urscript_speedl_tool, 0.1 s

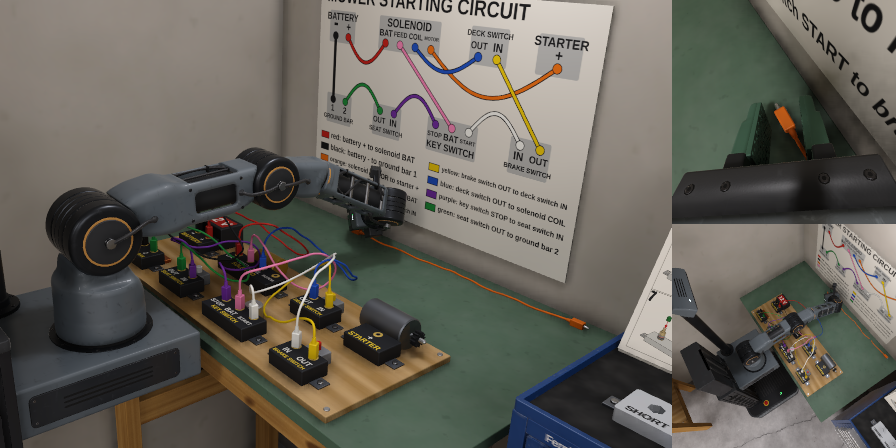R 82 563 1539, -28 49 83, 95 -1 32, 31. Base. Camera 1448, 2 35 94, 100 -4 0

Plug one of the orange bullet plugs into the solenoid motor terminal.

speedl(in_tool([-0.038, -0.005, 0.025, 0.00, 0.00, 0.00]), a=5)
rq_move(171)
set_base([0.000, 0.000, 0.00])
